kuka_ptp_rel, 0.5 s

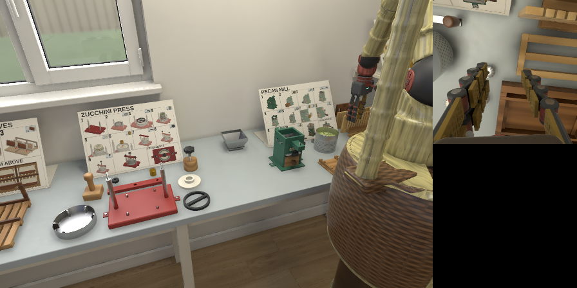R joints 27 38 27 78 0 36 -42, 604 -296 143, 1 -1 -100, 25 -97 1, 46. Torso joints 415. Base. Camera -458 631 690, 86 -18 -48, -22 -98 -4

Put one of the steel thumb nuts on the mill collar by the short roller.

PTP_REL {A1 -0.48, A2 1.06, A3 4.53, A4 3.10, A5 0.00, A6 -8.93, A7 -3.92}
